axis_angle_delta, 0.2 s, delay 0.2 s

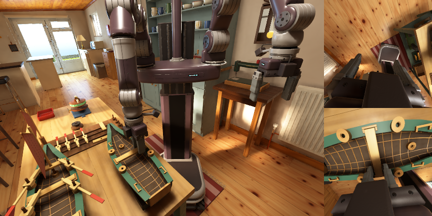R 420 -180 109, 0 0 -100, -76 -64 0, 32. L 404 288 309, 0 0 -100, 0 -100 0, 94. Base. Camera 872 -42 519, -89 -7 -46, -4 100 -6

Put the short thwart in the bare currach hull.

right position: -0.3 -0.2 2.4; rotation: -0.02 0.05 -1.00 1.0
left position: 0.0 0.0 0.0; rotation: 0.27 -0.96 0.00 0.1
base: 0.0 0.0 0.0
